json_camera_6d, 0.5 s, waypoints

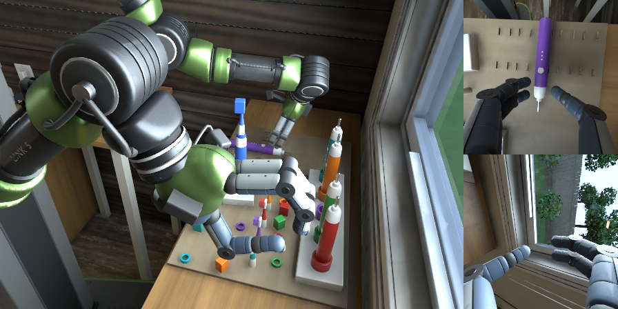R 66 82 364, 88 47 10, 43 -69 -58, 29, tips 0 -24 129, 12 23 131, -12 23 131. L 125 -46 1004, -36 75 55, 27 -48 83, 31, tips 0 25 145, 12 -24 147, -12 -24 146. Base. Camera 623, 1 -80 -60
{"right": {"position": [0.066, 0.082, 0.364], "rotation": [0.203, -0.551, 0.809, 0.433, -0.691, -0.579], "gripper": 0.029, "thumb": [0.000, -0.024, 0.129], "index": [0.012, 0.023, 0.131], "middle": [-0.012, 0.023, 0.131]}, "left": {"position": [0.125, -0.046, 1.004], "rotation": [-0.892, -0.451, 0.026, 0.270, -0.485, 0.832], "gripper": 0.031, "thumb": [0.000, 0.025, 0.145], "index": [0.012, -0.024, 0.147], "middle": [-0.012, -0.024, 0.146]}, "base": [0.000, 0.000, 0.000]}

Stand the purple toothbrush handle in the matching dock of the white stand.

{"right": {"position": [0.066, 0.082, 0.364], "rotation": [0.203, -0.551, 0.809, 0.433, -0.691, -0.579], "gripper": 0.030, "thumb": [0.000, -0.024, 0.130], "index": [0.012, 0.023, 0.131], "middle": [-0.012, 0.023, 0.131]}, "left": {"position": [0.111, -0.017, 1.025], "rotation": [-0.889, -0.457, 0.007, 0.267, -0.506, 0.820], "gripper": 0.032, "thumb": [0.000, 0.024, 0.145], "index": [0.012, -0.023, 0.147], "middle": [-0.012, -0.024, 0.147]}, "base": [0.000, 0.000, 0.000]}
